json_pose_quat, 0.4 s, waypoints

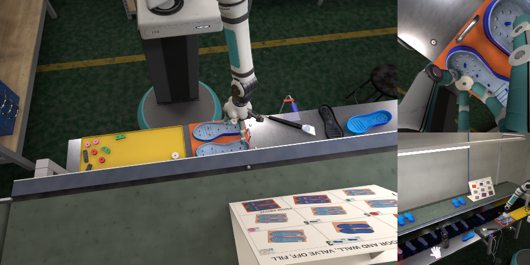R 465 226 69, 0 -1 -100, -20 -98 1, 26, tips 0 -20 147, 101 -33 139, 12 18 147, -12 18 147, -104 -34 137. Base. Camera 962 6 1035, -43 6 -90, 14 99 0
{"arm": {"position": [0.465, 0.226, 0.069], "rotation": [0.005, 0.995, -0.102, 0.001], "gripper": 0.026, "thumb": [0.000, -0.020, 0.147], "index": [0.101, -0.033, 0.139], "middle": [0.012, 0.018, 0.147], "ring": [-0.012, 0.018, 0.147], "little": [-0.104, -0.034, 0.137]}, "base": [0.000, 0.000, 0.000]}

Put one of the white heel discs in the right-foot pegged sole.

{"arm": {"position": [0.466, 0.231, 0.066], "rotation": [0.002, 0.995, -0.097, 0.002], "gripper": 0.012, "thumb": [0.000, -0.016, 0.144], "middle": [0.011, 0.014, 0.145], "ring": [-0.010, 0.016, 0.145]}}
